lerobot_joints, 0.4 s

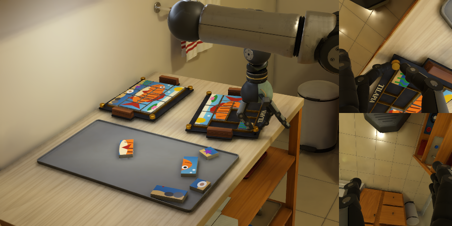R joints 129 0 -110 107 -59 32 110, 404 72 1057, 0 0 -100, 0 100 0, 126, tips 0 -75 145, 23 74 147, 0 74 147, -23 74 147. L joints 14 97 -28 126 -74 -3 54, 333 458 897, 0 0 -100, -36 93 0, 14, tips 0 17 145, 23 -90 139, 0 -14 147, -23 -89 140. Torso joints 739. Base. Camera -1029 272 1632, 85 28 -45, 29 -96 -6
{"right_j1.pos": 129.3, "right_j2.pos": -0.4, "right_j3.pos": -109.9, "right_j4.pos": 107.3, "right_j5.pos": -58.6, "right_j6.pos": 31.6, "right_j7.pos": 109.6, "right_grip.pos": 100, "right_thumb_x.pos": 0.0, "right_thumb_y.pos": -75.3, "right_thumb_z.pos": 145.1, "right_index_x.pos": 23.0, "right_index_y.pos": 73.6, "right_index_z.pos": 146.7, "right_middle_x.pos": 0.0, "right_middle_y.pos": 73.6, "right_middle_z.pos": 146.7, "right_ring_x.pos": -23.0, "right_ring_y.pos": 73.6, "right_ring_z.pos": 146.7, "left_j1.pos": 13.8, "left_j2.pos": 96.8, "left_j3.pos": -28.2, "left_j4.pos": 125.8, "left_j5.pos": -74.5, "left_j6.pos": -3.2, "left_j7.pos": 53.8, "left_grip.pos": 11, "left_thumb_x.pos": 0.0, "left_thumb_y.pos": 17.2, "left_thumb_z.pos": 144.8, "left_index_x.pos": 23.0, "left_index_y.pos": -89.9, "left_index_z.pos": 139.4, "left_middle_x.pos": 0.0, "left_middle_y.pos": -14.3, "left_middle_z.pos": 146.9, "left_ring_x.pos": -23.0, "left_ring_y.pos": -89.0, "left_ring_z.pos": 139.9, "t1.pos": 738.8, "forward.pos": 0.0, "left.pos": 0.0, "turn_left.pos": 0.0}

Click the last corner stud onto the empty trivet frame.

{"right_j1.pos": 129.3, "right_j2.pos": -0.4, "right_j3.pos": -110.0, "right_j4.pos": 107.3, "right_j5.pos": -58.6, "right_j6.pos": 31.6, "right_j7.pos": 109.6, "right_grip.pos": 100, "right_thumb_x.pos": 0.0, "right_thumb_y.pos": -75.3, "right_thumb_z.pos": 145.1, "right_index_x.pos": 23.0, "right_index_y.pos": 73.6, "right_index_z.pos": 146.8, "right_middle_x.pos": 0.0, "right_middle_y.pos": 73.6, "right_middle_z.pos": 146.8, "right_ring_x.pos": -23.0, "right_ring_y.pos": 73.6, "right_ring_z.pos": 146.8, "left_j1.pos": 13.2, "left_j2.pos": 95.9, "left_j3.pos": -28.7, "left_j4.pos": 125.0, "left_j5.pos": -74.1, "left_j6.pos": -4.2, "left_j7.pos": 53.7, "left_grip.pos": 0, "left_thumb_x.pos": 0.0, "left_thumb_y.pos": 12.1, "left_thumb_z.pos": 143.2, "left_index_x.pos": 23.0, "left_index_y.pos": -94.6, "left_index_z.pos": 136.0, "left_middle_x.pos": 0.0, "left_middle_y.pos": -7.0, "left_middle_z.pos": 144.6, "left_ring_x.pos": -23.0, "left_ring_y.pos": -93.8, "left_ring_z.pos": 136.1, "t1.pos": 738.8, "forward.pos": 0.0, "left.pos": 0.0, "turn_left.pos": 0.0}
